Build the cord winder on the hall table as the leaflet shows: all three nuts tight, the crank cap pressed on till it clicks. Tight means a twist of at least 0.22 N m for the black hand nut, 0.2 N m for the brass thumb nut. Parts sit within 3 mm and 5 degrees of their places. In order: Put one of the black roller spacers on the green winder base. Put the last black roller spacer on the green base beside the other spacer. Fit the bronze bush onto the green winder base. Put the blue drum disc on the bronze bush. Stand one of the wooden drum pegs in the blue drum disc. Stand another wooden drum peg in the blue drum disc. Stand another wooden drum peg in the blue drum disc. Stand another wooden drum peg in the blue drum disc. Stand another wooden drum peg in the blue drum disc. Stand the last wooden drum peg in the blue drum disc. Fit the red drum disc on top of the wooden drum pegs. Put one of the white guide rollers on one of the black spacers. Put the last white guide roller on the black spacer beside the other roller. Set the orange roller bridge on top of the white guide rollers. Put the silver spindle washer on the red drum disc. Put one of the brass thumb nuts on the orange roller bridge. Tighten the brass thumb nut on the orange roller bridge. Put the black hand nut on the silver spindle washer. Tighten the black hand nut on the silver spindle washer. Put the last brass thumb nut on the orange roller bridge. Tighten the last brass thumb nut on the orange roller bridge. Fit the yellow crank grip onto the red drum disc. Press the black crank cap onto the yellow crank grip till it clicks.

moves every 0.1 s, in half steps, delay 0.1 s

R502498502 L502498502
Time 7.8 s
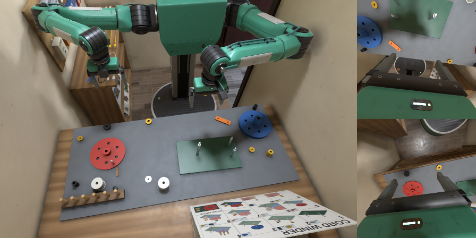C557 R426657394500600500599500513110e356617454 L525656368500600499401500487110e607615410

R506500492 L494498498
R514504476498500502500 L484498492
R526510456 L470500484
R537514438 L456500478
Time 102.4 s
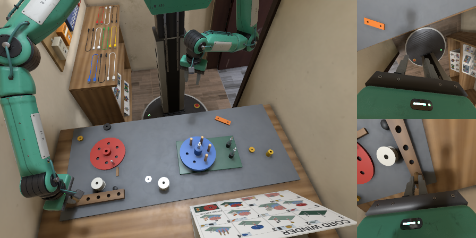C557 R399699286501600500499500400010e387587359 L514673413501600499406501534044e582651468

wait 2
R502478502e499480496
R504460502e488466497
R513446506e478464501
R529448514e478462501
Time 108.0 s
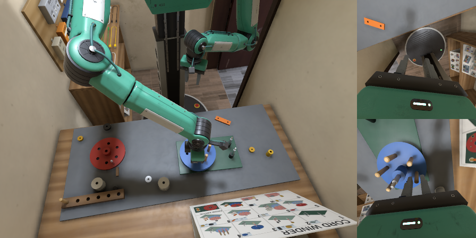C557 R515689325500600500499500400021e441581343 L515673413500600499406501534044e582651468

R490438499
R476450495
R457470489
R432490479e448480498
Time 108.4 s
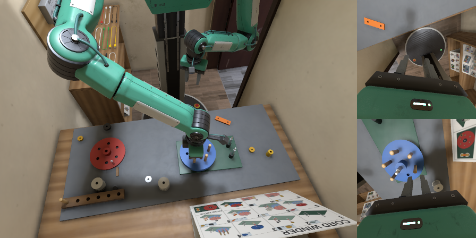C557 R510679324500600500499500400021e433574342 L515673413500600499406501534044e583651468

R413502473500500500509
R403508472
R399508471
R397508469
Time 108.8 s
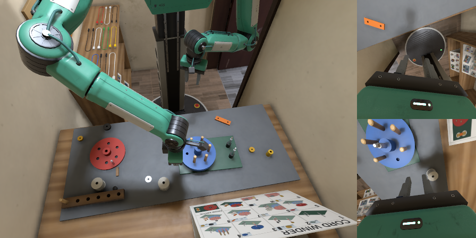C557 R491680317501600500499500400030e419572343 L514673413500600499406501534044e582651468

R395508469
R397508469
R397508469e441496517
R397508469
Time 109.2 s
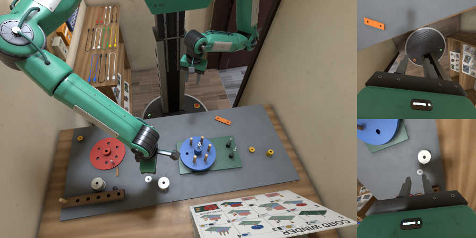C557 R469682310501600500499500400030e404571346 L514673413501600499406501534044e582651468

R397508469
R399508471
R397508469
R395508469
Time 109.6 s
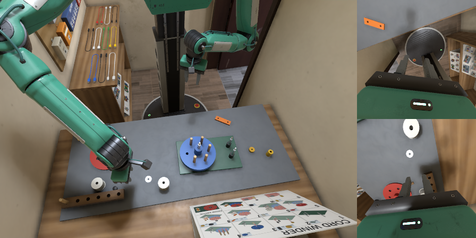C557 R447685303501600501499501400030e392572352 L514673413500600499406501534044e582651468

R397506469e463504522
R401506470e474504515
R397508469
R399508469
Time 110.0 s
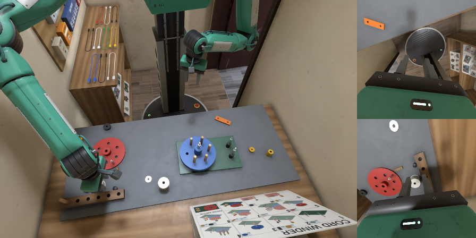C557 R425687296501600501499501400030e384573356 L514673413501600499406501534044e582651468

R397506469
R397506471
R399506469
R412506475
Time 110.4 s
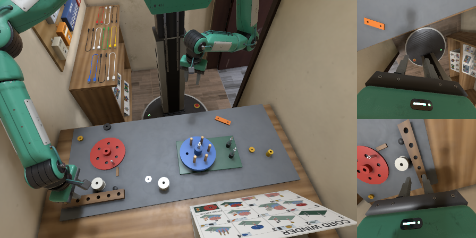C557 R403689289501600501499501400030e381577359 L514673413501600499406501534044e582651468

R424504479
R444502483
R459502489
R480498496498500502500
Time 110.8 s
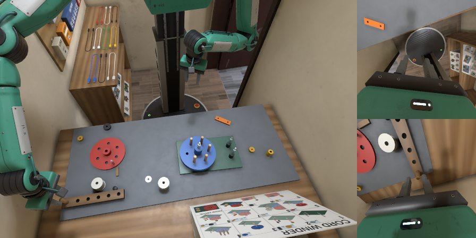C557 R389690285502600501499501400030e381581360 L514673413501600499406501534044e583651468

hold
hold
hold
hold
R502498502
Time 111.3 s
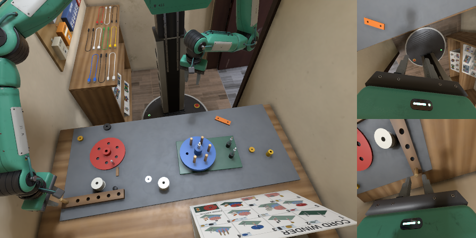C557 R389690284501600500499500400030e381581360 L514673413501600499406501534044e583651468

R502504502
R504512502
R504522502
R504530500
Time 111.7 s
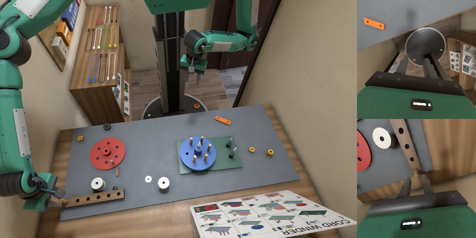C557 R389693284501600500499500400030e383584360 L514673413501600499406501534044e583651468

R502530502
R504524502
R501514504
R502504502
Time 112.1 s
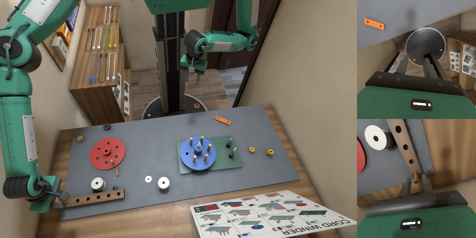C557 R389699284501600500499500400030e387589359 L514673413501600499406501534044e583651468

hold
hold
R501496504500500500470
hold
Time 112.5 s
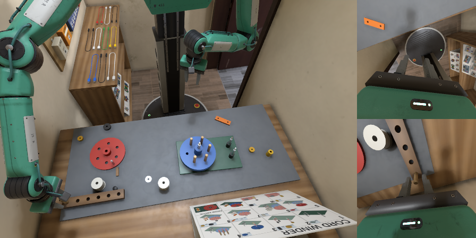C557 R389699284501600500499500400029e387589359 L514673413501600499406501534044e583651468

hold
hold
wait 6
R504496502
R506494503
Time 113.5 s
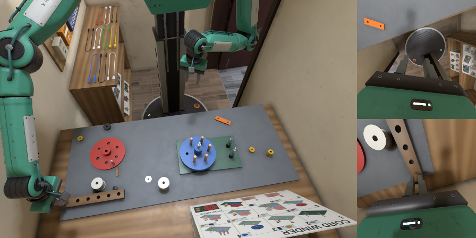C557 R389699284501600500499500400010e387589359 L514673413501600499406501534044e583651468

hold
hold
R502496502500500500500
R502494502
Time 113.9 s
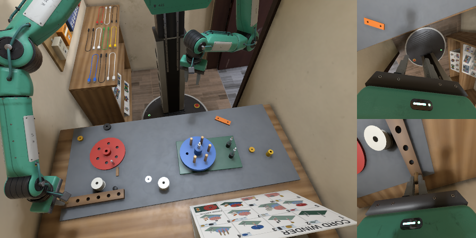C557 R389699284501600500499500400010e387589359 L514673413501600499406501534044e583651468

R501478504
R503460504
R513448508
R527448513e476454497
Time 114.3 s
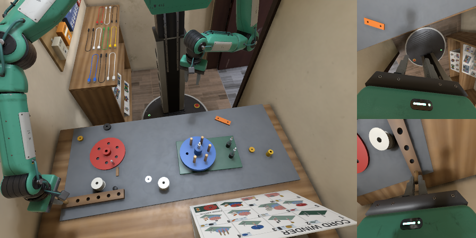C557 R391693285501600500499500400010e383583360 L514673413501600499406501534044e583651468

R548460522
R571472531
R588482539
R599486545
